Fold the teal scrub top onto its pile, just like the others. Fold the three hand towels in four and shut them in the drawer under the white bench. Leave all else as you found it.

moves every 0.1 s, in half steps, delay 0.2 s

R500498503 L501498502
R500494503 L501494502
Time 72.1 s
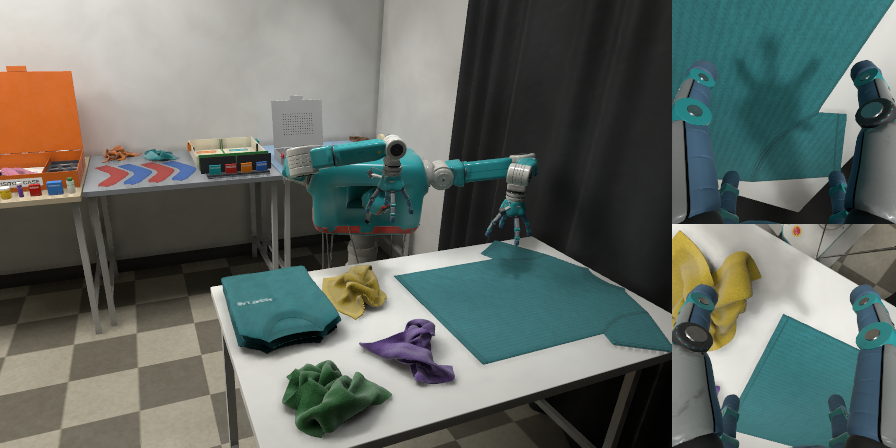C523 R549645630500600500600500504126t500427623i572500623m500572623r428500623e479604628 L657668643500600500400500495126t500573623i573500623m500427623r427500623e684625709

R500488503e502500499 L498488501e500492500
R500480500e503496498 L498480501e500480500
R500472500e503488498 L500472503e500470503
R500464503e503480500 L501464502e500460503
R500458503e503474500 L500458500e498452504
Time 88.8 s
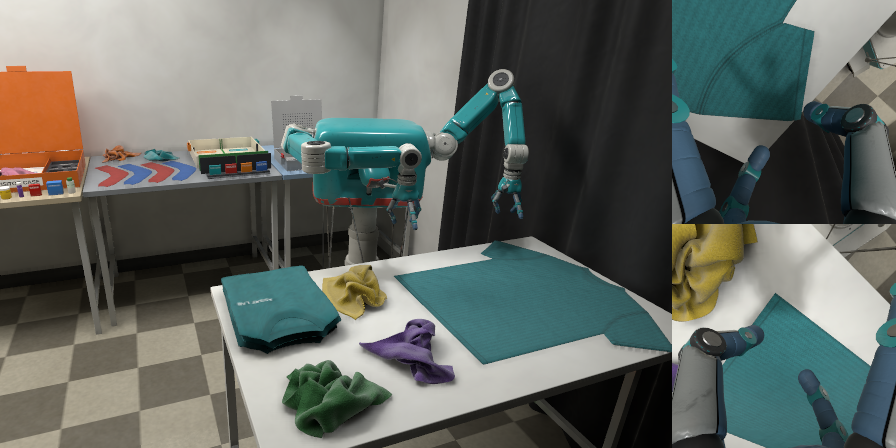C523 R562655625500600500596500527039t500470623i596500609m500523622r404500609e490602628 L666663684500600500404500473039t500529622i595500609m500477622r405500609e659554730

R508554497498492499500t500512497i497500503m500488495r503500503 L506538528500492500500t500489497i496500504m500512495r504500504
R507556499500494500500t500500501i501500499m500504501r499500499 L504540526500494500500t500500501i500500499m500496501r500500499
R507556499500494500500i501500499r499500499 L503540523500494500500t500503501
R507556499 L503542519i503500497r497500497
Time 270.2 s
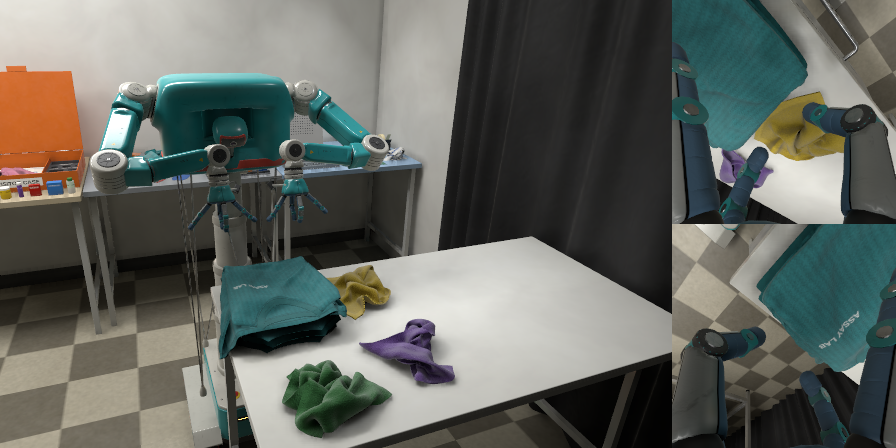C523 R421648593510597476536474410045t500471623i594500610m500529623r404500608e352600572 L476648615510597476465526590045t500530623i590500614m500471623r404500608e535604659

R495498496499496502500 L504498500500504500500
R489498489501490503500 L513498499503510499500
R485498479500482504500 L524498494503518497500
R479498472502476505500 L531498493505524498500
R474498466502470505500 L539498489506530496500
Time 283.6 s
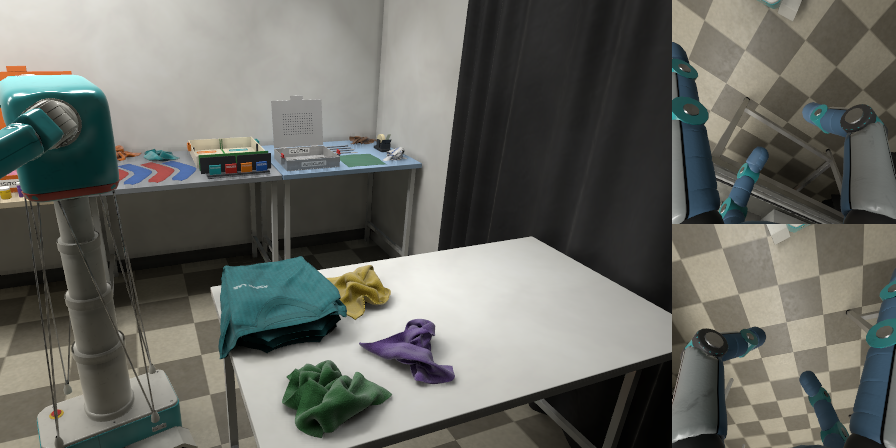C523 R178640606500600500441500420045t500471623i594500610m500529623r404500608e169572676 L243640508500600500597500523045t500530623i590500614m500471623r404500608e305581473

B522473523
B516473523
B509473524
hold
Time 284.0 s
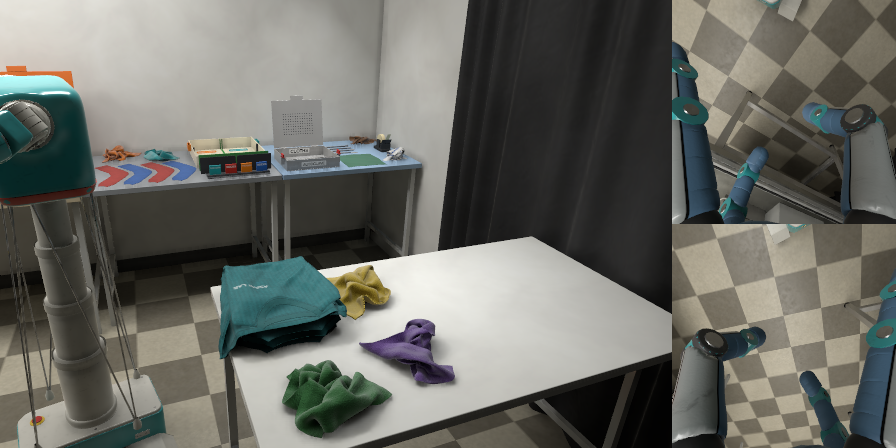C523 R167640599500600500441500420045t500471623i594500610m500529623r404500608e160572670 L232640501500600500597500523045t500530623i590500614m500471623r404500608e295581466

B498474523
B498475510
B499476508
B500476515
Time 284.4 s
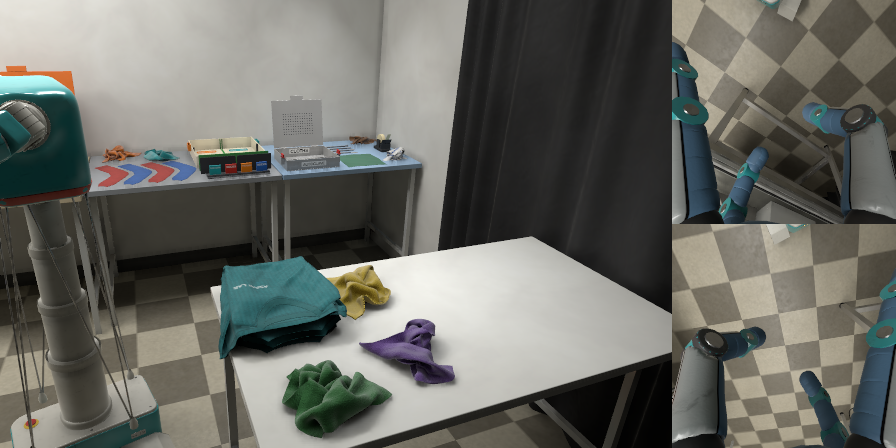C523 R166640594500600500444500417045t500471623i594500610m500529623r404500608e155572664 L235640498500600500596500527045t500530623i590500614m500471623r404500608e300581467

B501476523
B502476531
B503477537
B505478542
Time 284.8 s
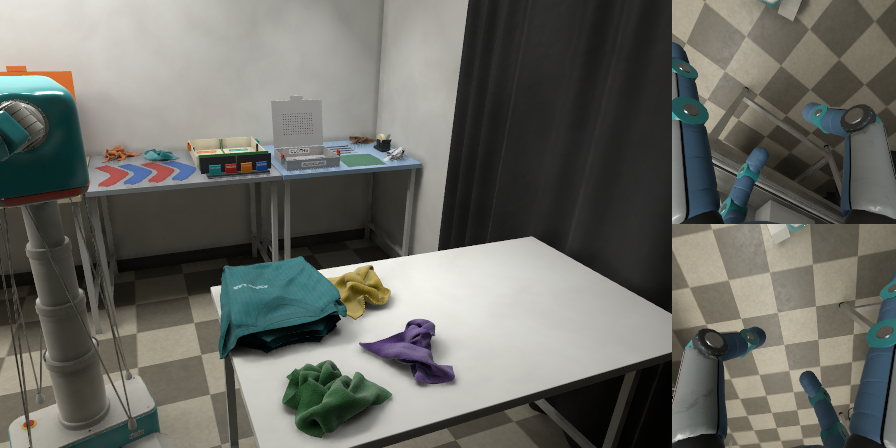C523 R164640590500600500446500416045t500471623i594500610m500529623r404500608e152572660 L235640496500600500596500529045t500530623i590500614m500471623r404500608e301581466

B506479548
L501498498500498500500 B507480558
B509482561
R503498500 B510484563
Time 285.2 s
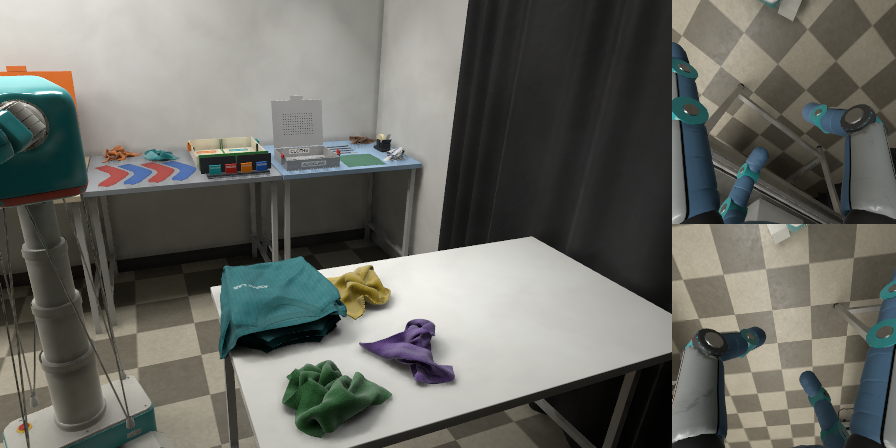C523 R161640579500600500453500412045t500471623i594500610m500529623r404500608e144573647 L241640491500600500593500538045t500530623i590500614m500471623r404500608e309581467

B511485571
R500498497 B513487574
B514490576
B515492581
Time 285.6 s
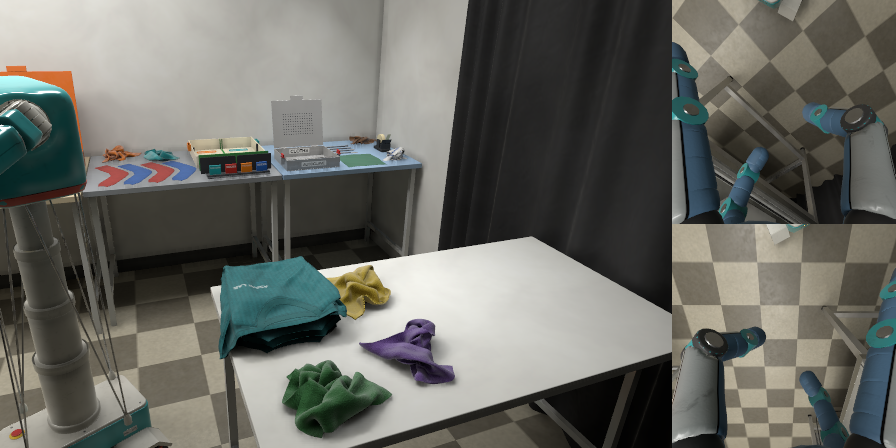C523 R160640564500600500463500407045t500471623i594500610m500529623r404500608e134573627 L249640486500600500588500548045t500530623i590500614m500471623r404500608e320581469

B517494581
L502498499 B518497581
B519499584
R502498499 B520501585
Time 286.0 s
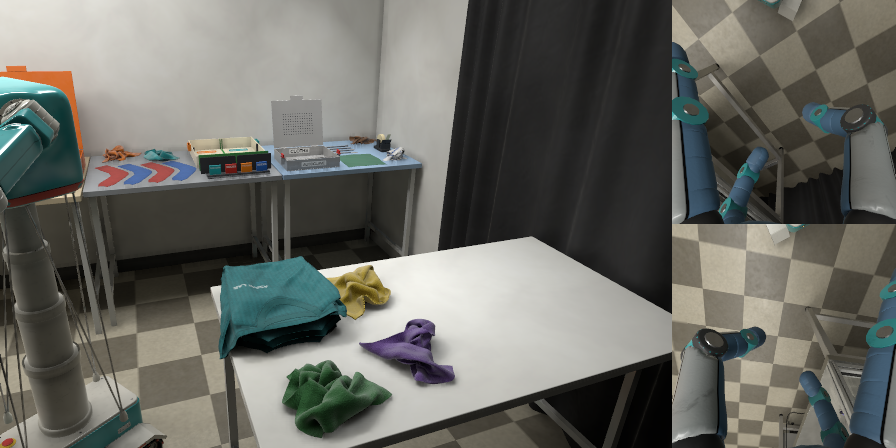C523 R163640537500600500482500402045t500471623i594500610m500529623r404500608e125573597 L265640478500600500577500564045t500530623i590500614m500471623r404500608e337581475

B522504582
B524507580
B526509577
B527511570
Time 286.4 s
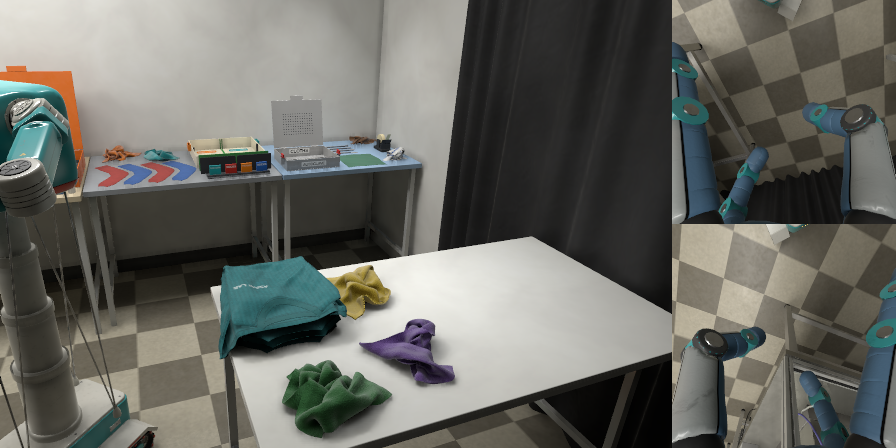C523 R174640506500600500507500400045t500471623i594500610m500529623r404500608e123573555 L287640474500600500559500581045t500530623i590500614m500471623r404500608e358581488

B528514562
B528516556
B527518559
B527520562
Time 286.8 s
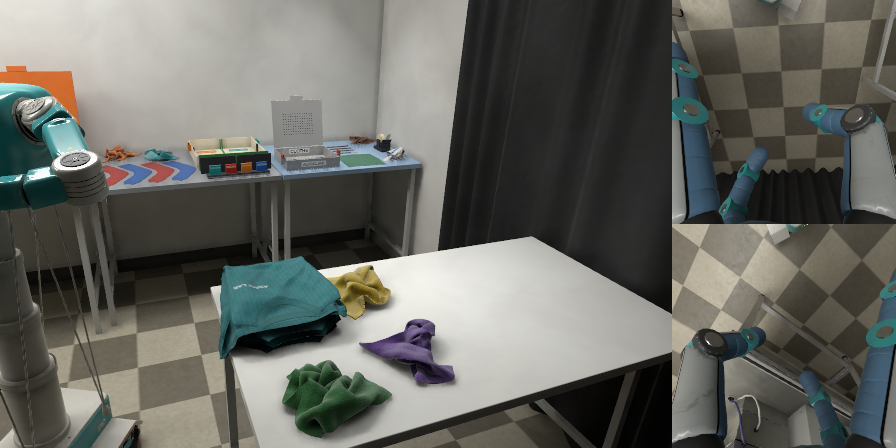C523 R192640476500600500532500405045t500471623i594500610m500529623r404500608e130573510 L310640473500600500537500593045t500530623i590500614m500471623r404500608e374581505

B527523563
B527525563
B527527565
R502498502 B527530565
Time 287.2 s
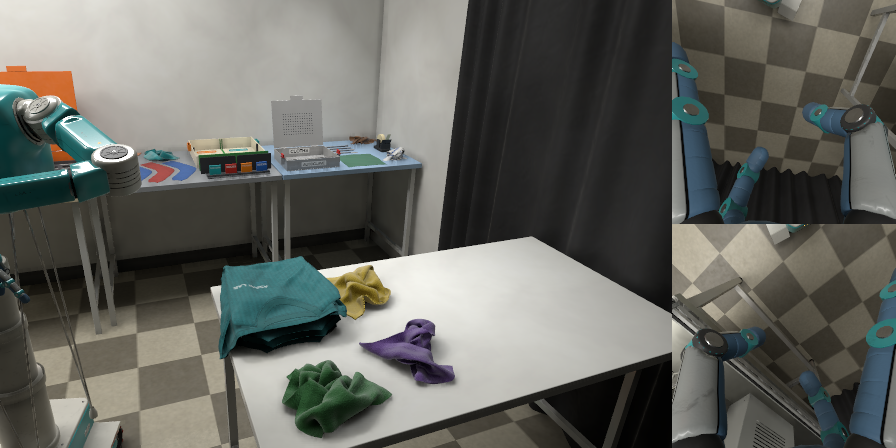C523 R213640452500600500551500414045t500471623i594500610m500529623r404500608e148573467 L329640475500600500516500599045t500530623i590500614m500471623r404500608e386581523

B527533566
R502498501 B527535566
L502498501 B527538567
B528541566
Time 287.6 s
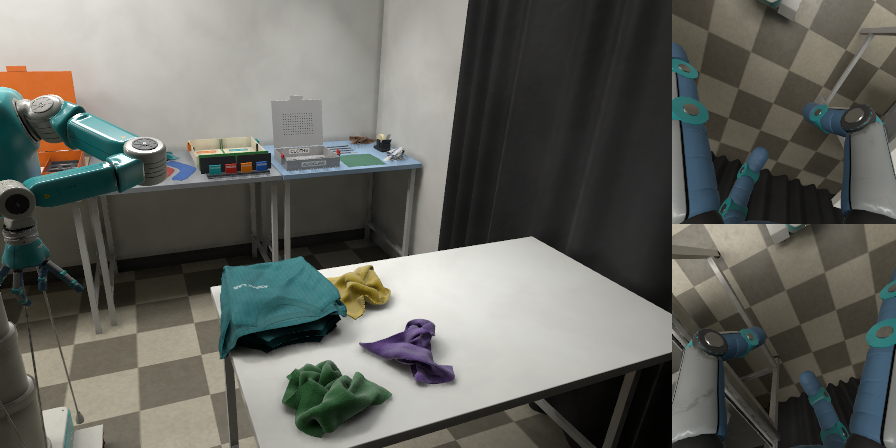C523 R248640429500600500574500432045t500471623i594500610m500529623r404500608e178573429 L353640484500600500487500599045t500530623i590500614m500471623r404500608e393581543

B529543566
B530546566
B532548567
B534551565
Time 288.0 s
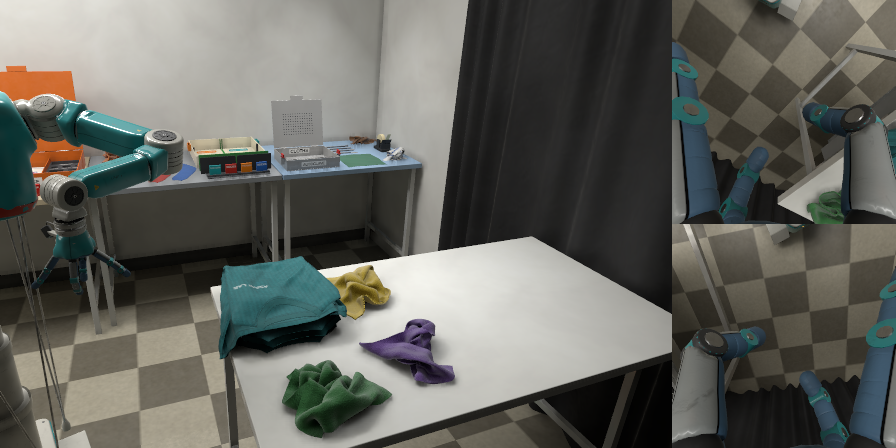C523 R284640418500600500589500454045t500471623i594500610m500529623r404500608e215573400 L371640498500600500462500592045t500530623i590500614m500471623r404500608e395581566

R503498500 B535552564
B536554565
B536556564
B534558561
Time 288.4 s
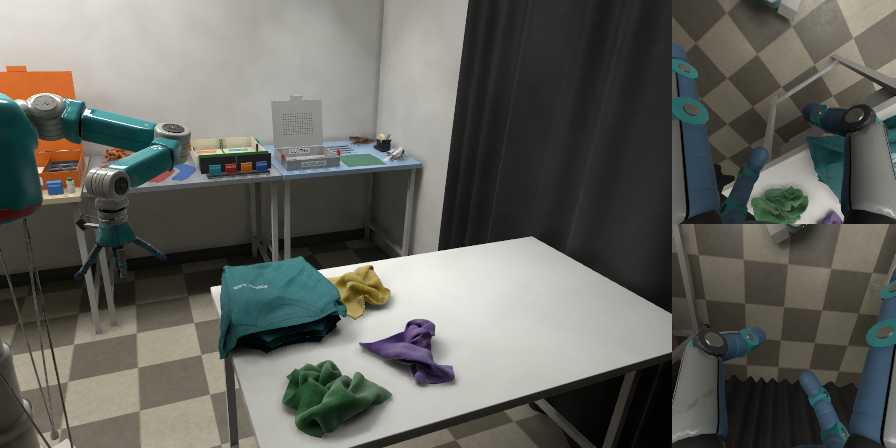C523 R316640416500600500597500474045t500471623i594500610m500529623r404500608e260573381 L383640512500600500442500582045t500530623i590500614m500471623r404500608e392581587

B533560559
B533562556
B532564555
B530566554
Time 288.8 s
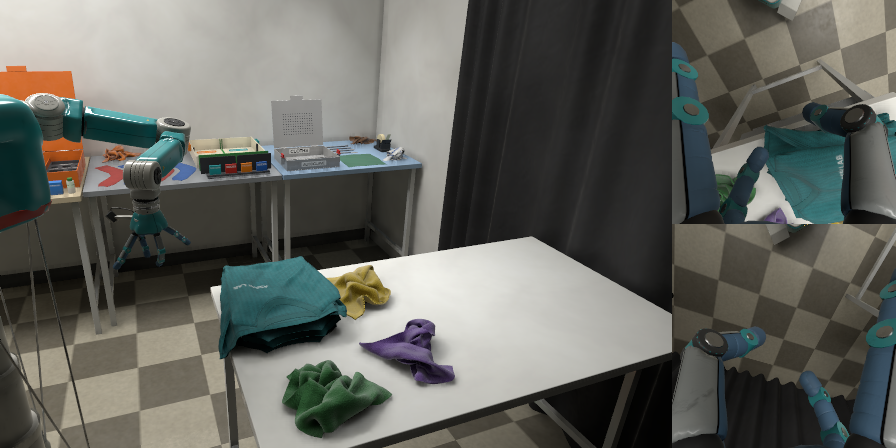C523 R353640421500600500600500498045t500471623i594500610m500529623r404500608e305573373 L395640531500600500424500565045t500530623i590500614m500471623r404500608e385581604

B529567552
L499498502 B528570548
B527571546
B525573544
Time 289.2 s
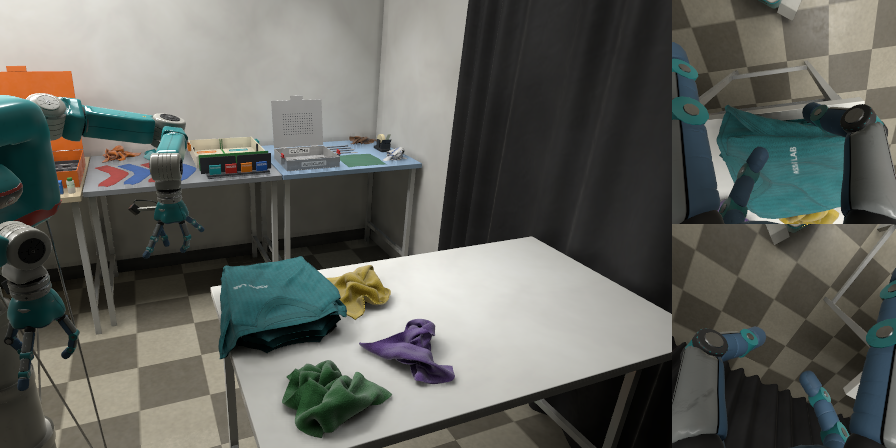C523 R385640432500600500598500520045t500471623i594500610m500529623r404500608e349573376 L401640549500600500412500547045t500530623i590500614m500471623r404500608e376581618

B524575542
B523577539
B521578535
B520580533
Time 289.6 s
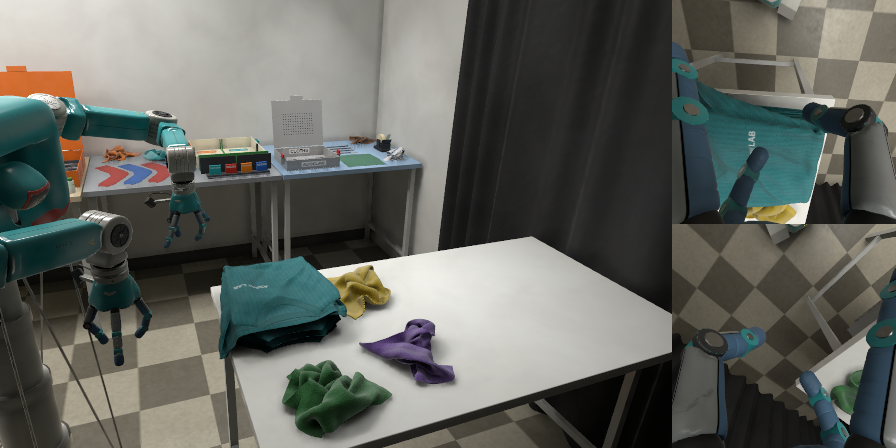C523 R413640450500600500591500541045t500471623i594500610m500529623r404500608e385573385 L405640568500600500404500527045t500530623i590500614m500471623r404500608e366581629

B518582529
R498498500 B517583526
B515585523
B513586519
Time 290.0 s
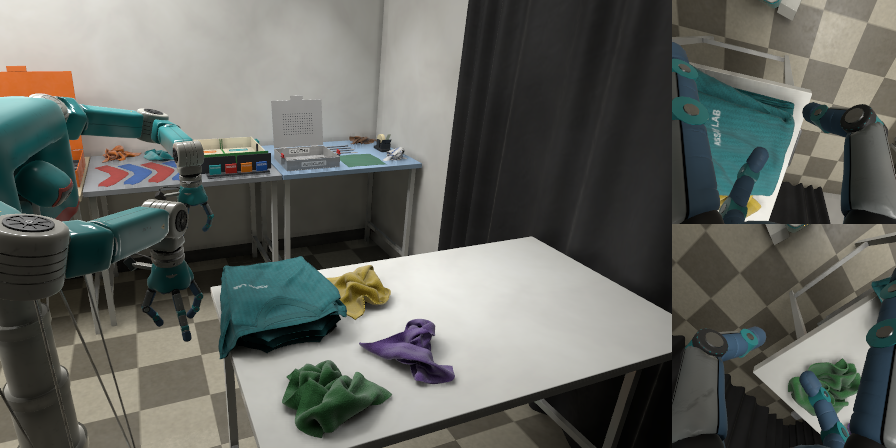C523 R429640464500600500585500553045t500471623i594500610m500529623r404500608e413573398 L405640580500600500401500514045t500530623i590500614m500471623r404500608e357581636

B512588515
B510589512
B508590509
B507591505
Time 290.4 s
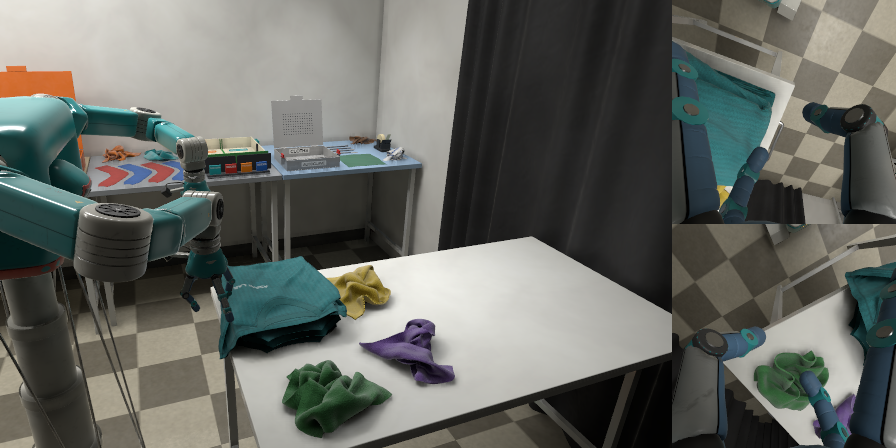C523 R442640479500600500578500562045t500471623i594500610m500529623r404500608e433573410 L404640590500600500400500502045t500530623i590500614m500471623r404500608e350581640

R496496499 B505592501
B503593497
L497496497500502500500 B502594494
B502595490
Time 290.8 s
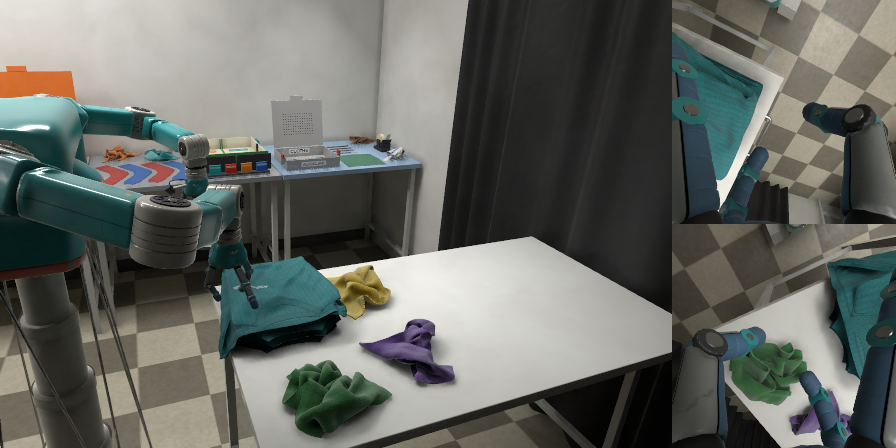C523 R449640488500600500573500568045t500471623i594500610m500529623r404500608e444573418 L403641597500600500400500494045t500530623i590500614m500471623r404500608e346581642

B501596486
hold
B503594508
B518593525
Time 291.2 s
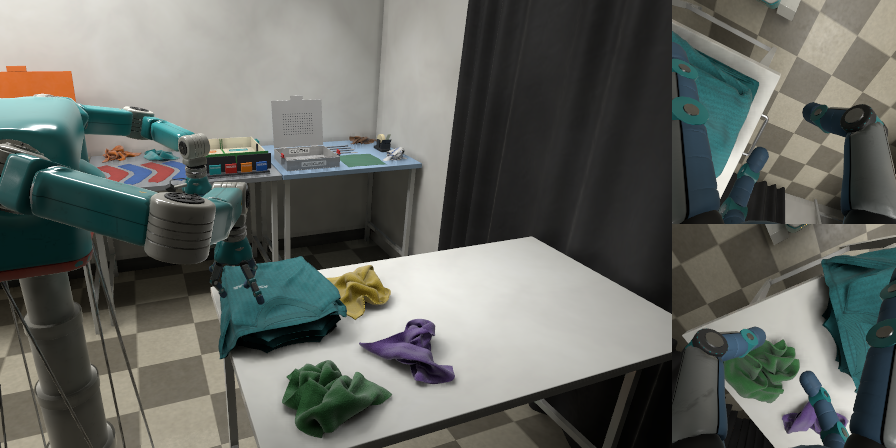C523 R448640484500600500576500565045t500471623i594500610m500529623r404500608e439573413 L407640594500600500400500500045t500530623i590500614m500471623r404500608e353581641

L500504515 B539592501
B551587476
L516498490 B553585474
R494496489 B550585474
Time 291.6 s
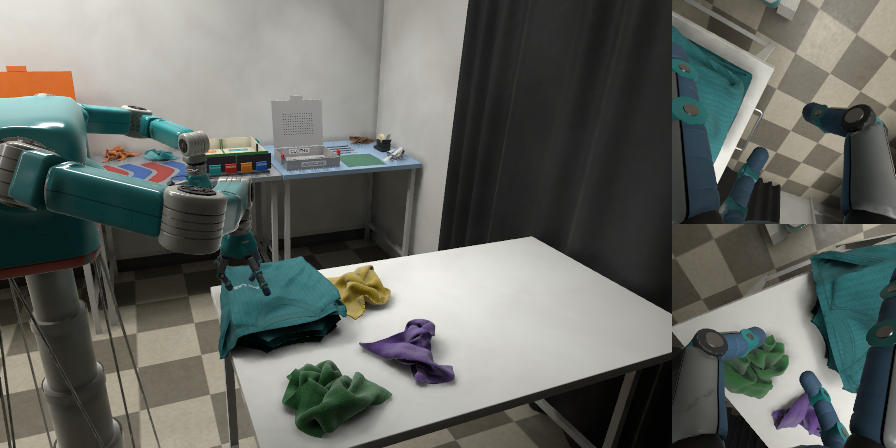C523 R459640500500600500570500571045t500471623i594500610m500529623r404500608e459573429 L408641607500600500400500491045t500530623i590500614m500471623r404500608e353581649

B542584474
B529584474
hold
hold
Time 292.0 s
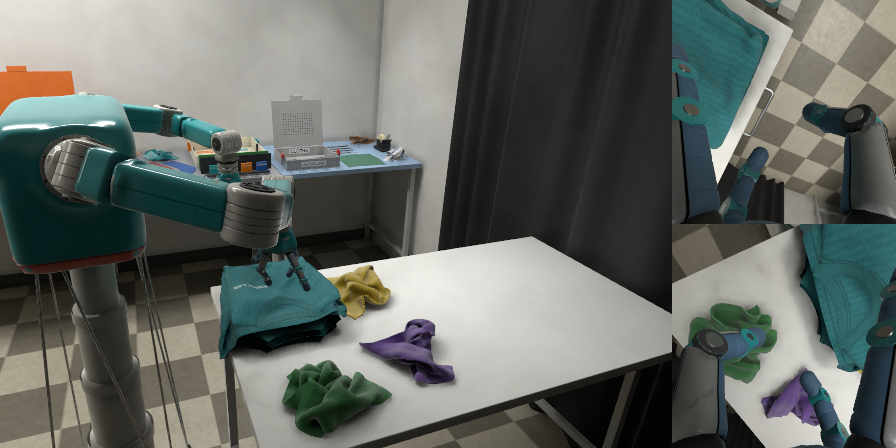C523 R475640507500600500570500571045t500471623i594500610m500529623r404500608e473573435 L426641613500600500400500491045t500530623i590500614m500471623r404500608e368581656

hold
R495494502
L502502511
R506500511
